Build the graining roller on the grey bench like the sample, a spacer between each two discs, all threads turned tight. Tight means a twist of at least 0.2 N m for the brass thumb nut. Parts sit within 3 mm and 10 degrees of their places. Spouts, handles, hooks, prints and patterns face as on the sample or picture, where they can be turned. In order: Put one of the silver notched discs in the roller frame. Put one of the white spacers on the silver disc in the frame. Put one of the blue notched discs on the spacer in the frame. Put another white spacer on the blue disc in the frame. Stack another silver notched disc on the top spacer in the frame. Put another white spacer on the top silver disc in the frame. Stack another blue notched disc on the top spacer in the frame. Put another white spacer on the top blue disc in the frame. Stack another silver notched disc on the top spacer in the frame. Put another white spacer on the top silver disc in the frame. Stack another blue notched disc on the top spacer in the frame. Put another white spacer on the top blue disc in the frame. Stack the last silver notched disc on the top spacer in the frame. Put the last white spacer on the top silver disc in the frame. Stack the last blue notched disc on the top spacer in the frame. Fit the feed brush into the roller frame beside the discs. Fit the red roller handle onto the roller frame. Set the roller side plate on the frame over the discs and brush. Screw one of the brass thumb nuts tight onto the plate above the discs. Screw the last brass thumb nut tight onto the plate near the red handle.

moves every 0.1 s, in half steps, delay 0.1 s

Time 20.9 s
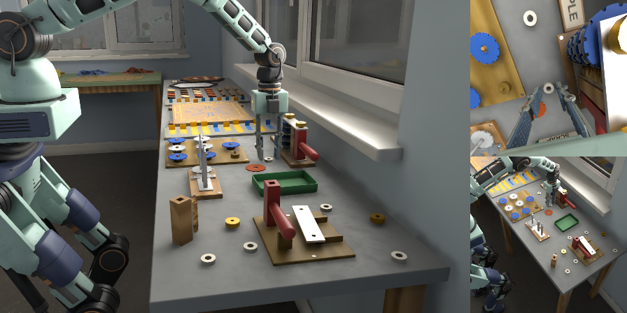C519 R522590522500600500599500517036e459469488

R500502500
R500502500500500500482
hold
hold
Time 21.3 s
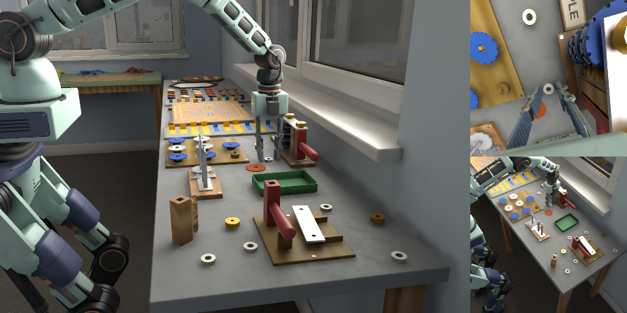C519 R522591522500600500599500517036e459470488

hold
hold
hold
R500498500500500500494
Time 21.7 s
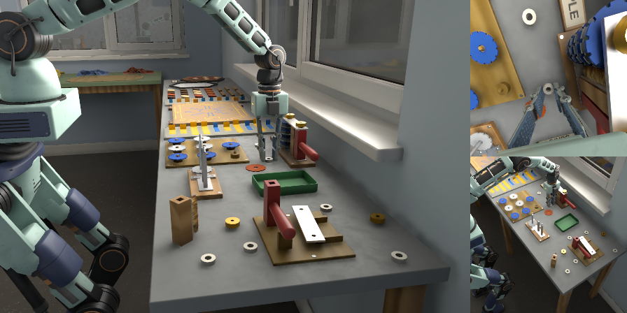C519 R522591522500600500599500517024e459470488

hold
hold
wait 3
R500476500
R498448500
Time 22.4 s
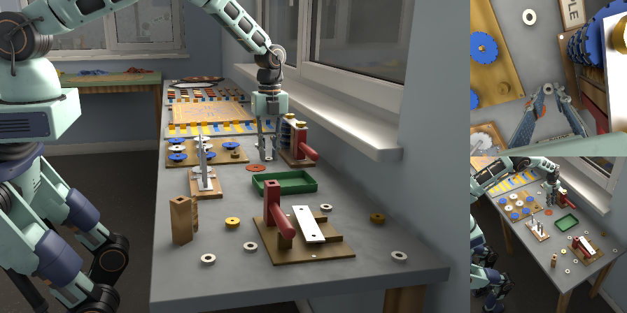C519 R522591522500600500599500517024e459470488

R489422493
R477410485
R462410476
R447418468
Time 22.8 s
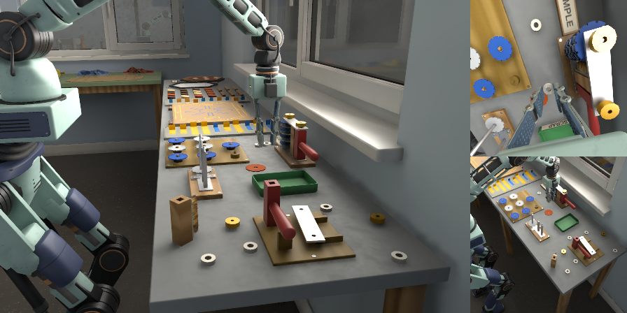C519 R520576520501600500599499517024e453459486

R434432457
R423446451
R417462449
R415474446
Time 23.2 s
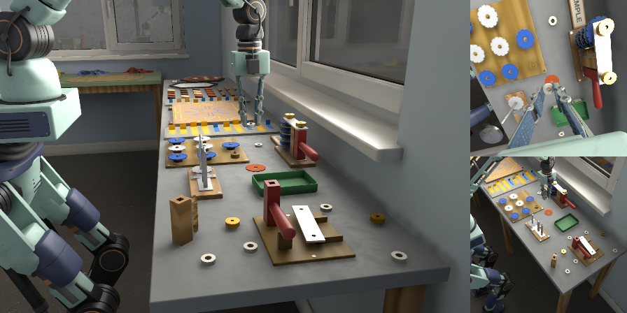C519 R508562513501600500599499517024e440441479

R414484444
R413490446
R415496446
R419502449
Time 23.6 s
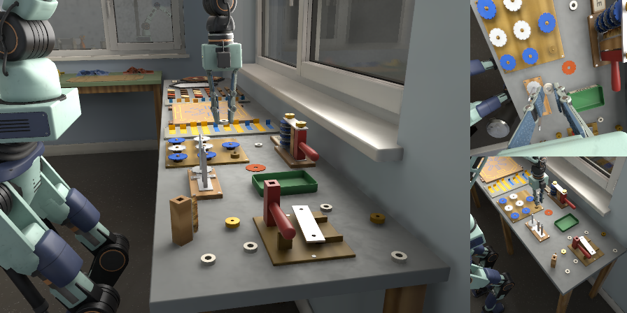C519 R487557500501600500599499517024e425430474

R444512464
R468520480
R489516493
hold
